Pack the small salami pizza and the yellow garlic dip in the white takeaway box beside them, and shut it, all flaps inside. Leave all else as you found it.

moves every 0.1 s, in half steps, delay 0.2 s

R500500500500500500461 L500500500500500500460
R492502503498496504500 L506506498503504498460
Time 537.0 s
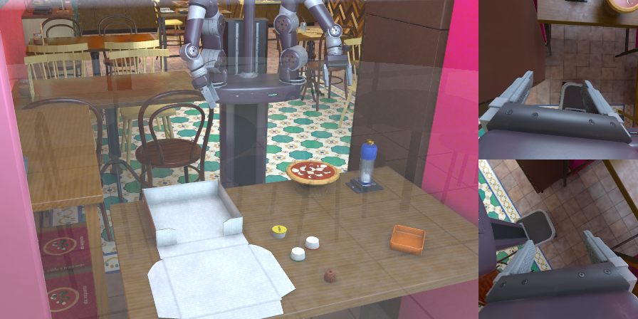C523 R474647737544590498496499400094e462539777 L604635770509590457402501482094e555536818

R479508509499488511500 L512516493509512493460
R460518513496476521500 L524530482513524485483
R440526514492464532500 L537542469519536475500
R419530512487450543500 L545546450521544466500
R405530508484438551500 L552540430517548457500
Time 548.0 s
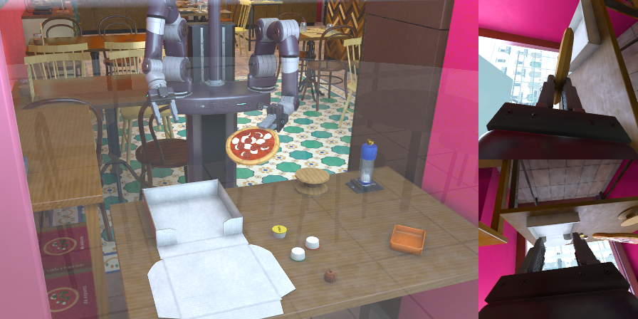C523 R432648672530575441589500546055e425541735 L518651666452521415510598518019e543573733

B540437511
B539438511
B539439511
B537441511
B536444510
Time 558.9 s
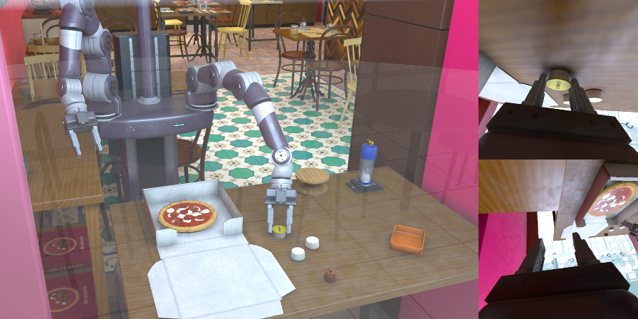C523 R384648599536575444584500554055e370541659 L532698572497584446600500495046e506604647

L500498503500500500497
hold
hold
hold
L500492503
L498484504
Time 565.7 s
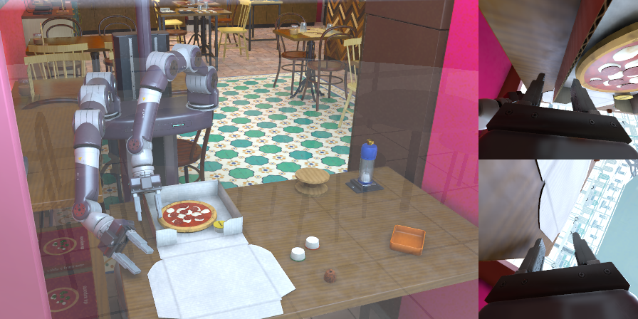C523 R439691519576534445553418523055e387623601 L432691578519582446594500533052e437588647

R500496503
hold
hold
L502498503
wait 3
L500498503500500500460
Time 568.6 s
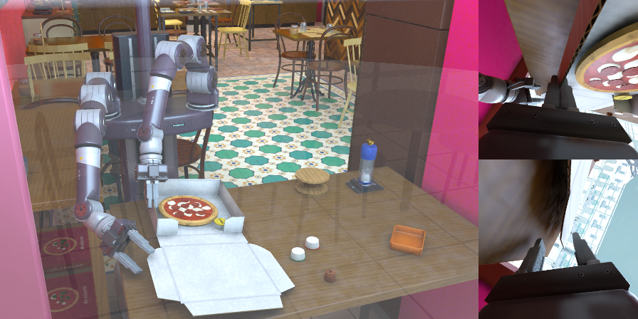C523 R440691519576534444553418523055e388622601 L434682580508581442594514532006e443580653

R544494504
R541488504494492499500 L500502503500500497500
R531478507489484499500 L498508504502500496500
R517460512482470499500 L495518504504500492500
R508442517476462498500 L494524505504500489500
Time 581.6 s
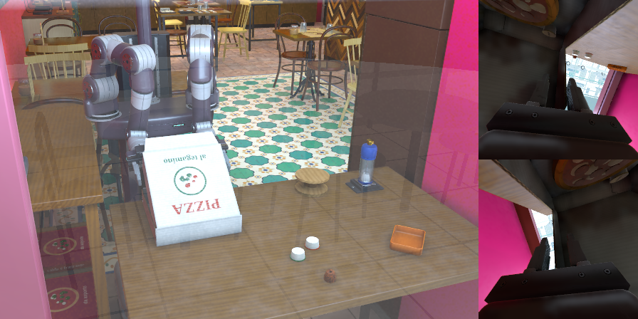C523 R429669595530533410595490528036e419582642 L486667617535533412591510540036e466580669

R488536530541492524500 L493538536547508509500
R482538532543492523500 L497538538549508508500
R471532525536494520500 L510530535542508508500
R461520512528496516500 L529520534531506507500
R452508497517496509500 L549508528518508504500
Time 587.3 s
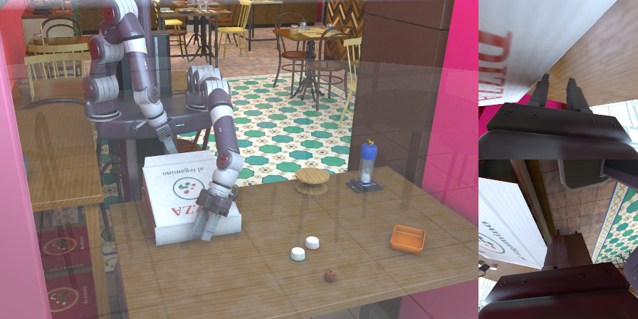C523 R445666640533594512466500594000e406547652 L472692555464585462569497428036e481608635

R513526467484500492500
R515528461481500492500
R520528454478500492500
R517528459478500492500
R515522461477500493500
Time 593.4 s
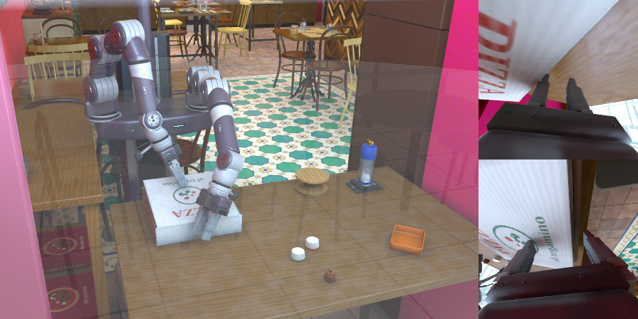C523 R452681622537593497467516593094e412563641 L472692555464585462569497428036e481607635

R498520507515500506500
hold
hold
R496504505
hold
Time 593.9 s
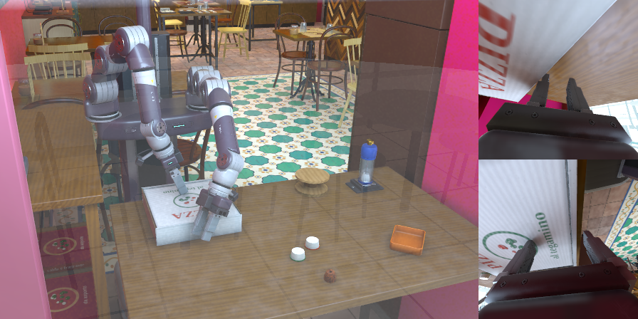C523 R452686622532594510467501594094e417566634 L472692555464585462569497428036e481607635

R496502505 L500496503
R498494507 L501482502
R496484508499500498500 L507462502
R496464511492500496500 L515432509500496500500
R495448516485500494500 L523412523500492500500
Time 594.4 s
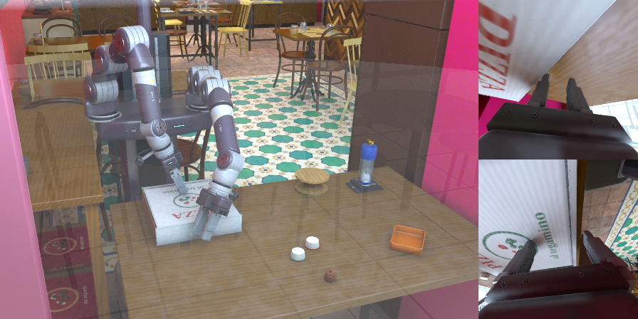C523 R451686622532594511467501594094e416566634 L473691555464585462569497428036e481606636

R491436527474500490500 L527402542498484501500
R487434535467500487500 L529408561500478503500
R484442538466500489500 L529426571500476503500
R484452535467500490500 L525446572500476503500
R487462533473500491500 L524458573500476503500
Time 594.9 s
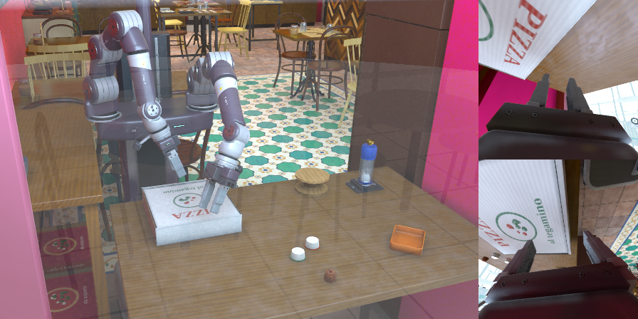C523 R450673627539592494467519593094e408555649 L479670563468584457577497436036e483583643

R489470529478500492500e448500558 L525464582500476503500
R490476520484500495500e484482525 L527468593500474503500
R492486509489500499500e501480507 L527472603500472503500
R495494504494500499500 L525478614501470502500
L522482617501470502500
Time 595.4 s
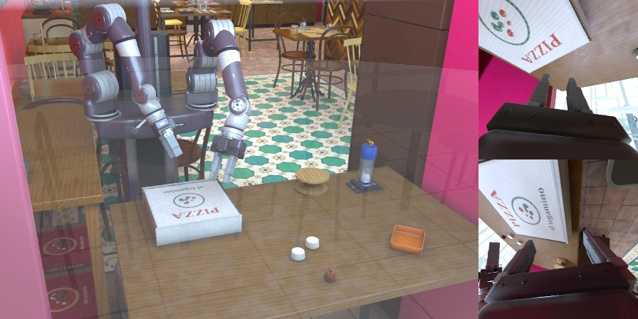C523 R447662635546585475470542586094e392553669 L486659583476583449589498454036e484562658

L519486612500472503500
R498500501 L513494589500476503500
L508498562501484502500
L503502533502492499500
L500502513502496499500
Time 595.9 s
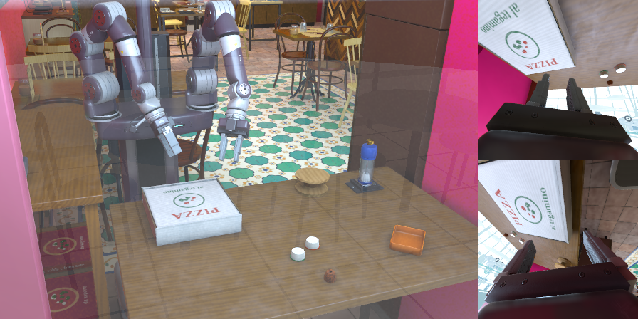C523 R447662636546584473470544585094e391552669 L492654610488581443598500478036e482550676

hold
hold
hold
hold
hold
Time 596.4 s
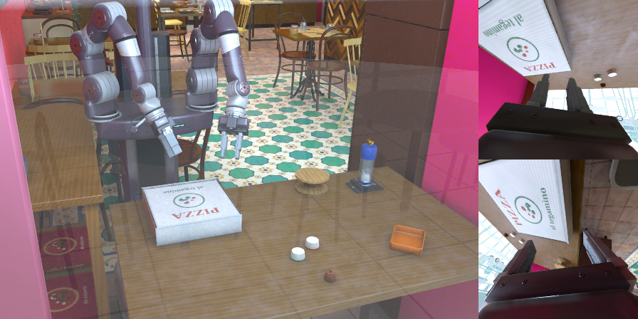C523 R447662636546584473470544585094e391552669 L492655614490582444598500482036e482549679

hold
hold
hold
hold
hold
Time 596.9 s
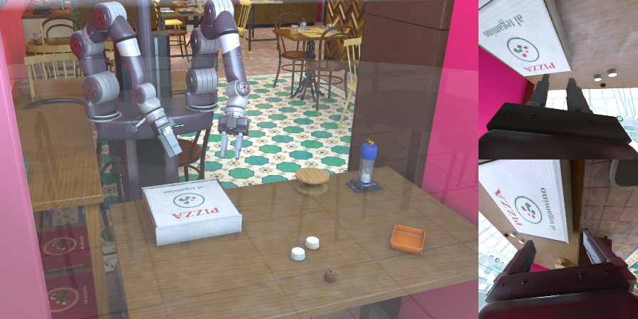C523 R447662636546584473470544585094e391552669 L492655614490582444598500482036e482549679

hold
hold
hold
hold
hold
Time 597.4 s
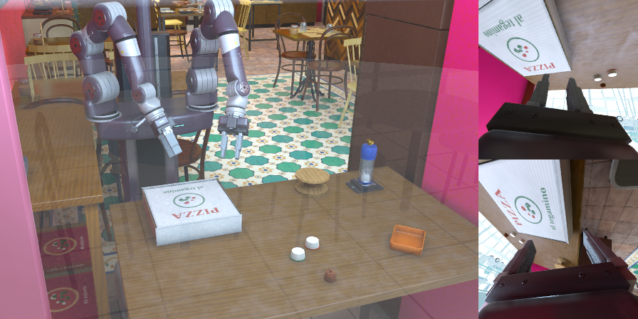C523 R447662636546584473470544585094e391552669 L492655614490582444598500482036e482549679

done
